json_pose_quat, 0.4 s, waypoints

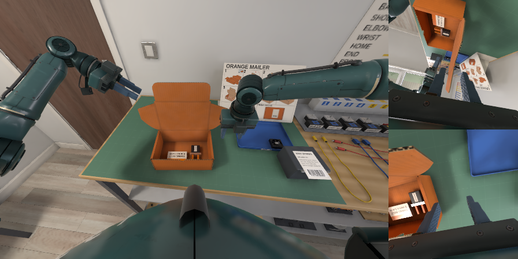R 450 -143 985, 16 0 -99, -3 -100 0, 55. L 529 209 1120, -1 -79 -61, 100 0 -1, 32. Base. Head 0 45. Camera 111 0 1355, 71 0 -71, 0 -100 0
{"right": {"position": [0.450, -0.143, 0.985], "rotation": [0.001, 0.997, -0.016, 0.081], "gripper": 0.055}, "left": {"position": [0.529, 0.209, 1.120], "rotation": [0.308, 0.633, 0.637, -0.314], "gripper": 0.032}, "base": [0.000, 0.000, 0.000], "head": [0.001, 0.785]}

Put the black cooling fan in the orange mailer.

{"right": {"position": [0.476, -0.291, 0.975], "rotation": [0.004, 0.996, -0.037, 0.078]}}
